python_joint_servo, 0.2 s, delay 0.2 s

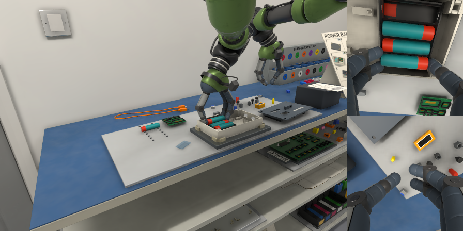R joints 8 8 76 -38 -98 -72, 476 -343 105, 0 0 -100, 44 90 0, 12, tips 0 -15 145, 12 14 146, -12 14 146. L joints -44 13 62 -28 -103 -45, 396 -16 53, 0 -1 -100, -1 100 -1, 60, tips 0 39 145, 12 -39 147, -12 -38 147. Torso joints 841. Base. Camera -102 370 308, 84 -41 -36, -46 -89 -7
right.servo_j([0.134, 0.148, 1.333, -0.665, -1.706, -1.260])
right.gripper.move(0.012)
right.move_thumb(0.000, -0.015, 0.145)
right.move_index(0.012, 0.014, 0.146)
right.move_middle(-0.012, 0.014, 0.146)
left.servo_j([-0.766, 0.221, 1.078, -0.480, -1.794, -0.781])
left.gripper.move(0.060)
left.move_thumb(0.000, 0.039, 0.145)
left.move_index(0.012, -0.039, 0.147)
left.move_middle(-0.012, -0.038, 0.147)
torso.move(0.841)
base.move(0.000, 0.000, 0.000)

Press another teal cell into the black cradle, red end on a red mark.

right.servo_j([0.134, 0.149, 1.331, -0.665, -1.706, -1.260])
right.move_thumb(0.000, -0.016, 0.146)
left.servo_j([-0.765, 0.223, 1.074, -0.481, -1.791, -0.782])
left.gripper.move(0.065)
left.move_thumb(0.000, 0.041, 0.145)
left.move_index(0.012, -0.042, 0.147)
left.move_middle(-0.012, -0.041, 0.147)
